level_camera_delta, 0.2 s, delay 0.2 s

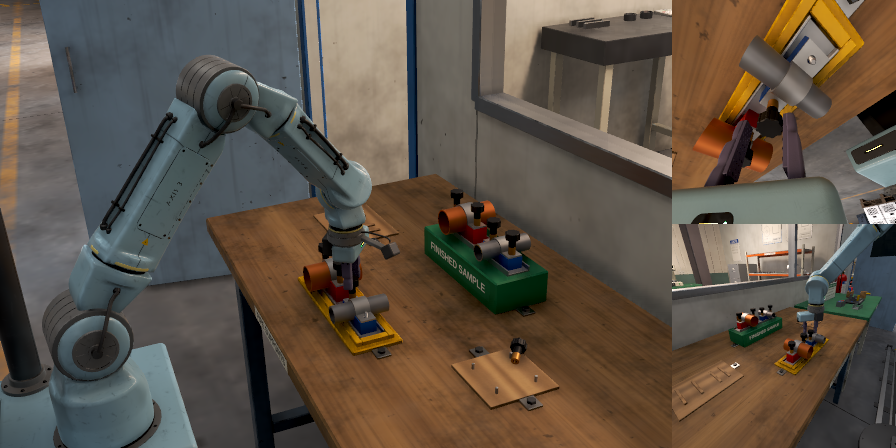R -13 684 1255, 0 100 0, -31 0 -95, 37. Base. Camera 774, -2 41 91, 100 6 0

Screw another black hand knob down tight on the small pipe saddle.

R497500503500540500480
